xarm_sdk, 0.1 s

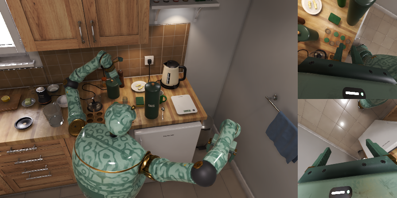R 320 -499 256, 0 0 -100, 0 100 0, 110. L 456 230 363, 30 -24 -92, -63 -78 0, 26. Base. Camera -432 -472 1215, 66 35 -67, 49 -87 2
right.set_servo_cartesian([320.1, -498.6, 255.9, 180.0, 0.0, 180.0])
right.set_gripper_position(850)
left.set_servo_cartesian([455.6, 229.8, 363.3, 180.0, -22.5, -38.8])
left.set_gripper_position(198)
base.move(0.0, 0.0, 0.0)

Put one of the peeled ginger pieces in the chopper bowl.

right.set_servo_cartesian([319.9, -497.6, 256.4, 180.0, 0.0, 180.0])
left.set_servo_cartesian([455.5, 230.9, 363.1, 179.9, -22.5, -38.8])
base.move(27.2, -34.1, 2.1)
